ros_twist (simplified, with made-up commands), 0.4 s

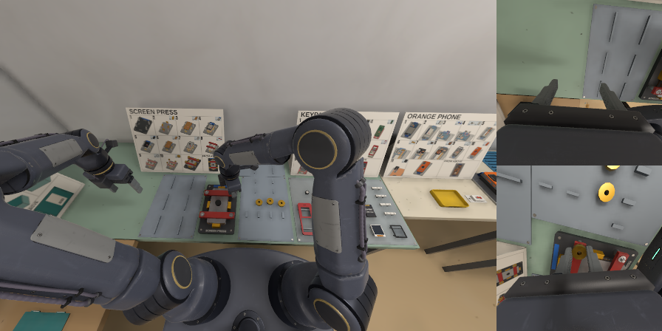R 387 79 63, 0 0 -100, -94 -34 0, 27. L 336 456 141, -1 0 -100, 0 -100 0, 82. Base. Camera 47 5 666, 62 2 -79, 3 -100 0

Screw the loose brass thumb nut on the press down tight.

right_twist: {linear: {x: 0.000, y: 0.002, z: 0.000}, angular: {x: -0.01, y: -0.01, z: 0.00}}
right_gripper: {position: 0.040}
left_twist: {linear: {x: 0.000, y: 0.000, z: 0.000}, angular: {x: 0.00, y: 0.00, z: 0.00}}
left_gripper: {position: 0.082}
cmd_vel: {linear: {x: 0.000, y: 0.000}, angular: {z: 0.000}}
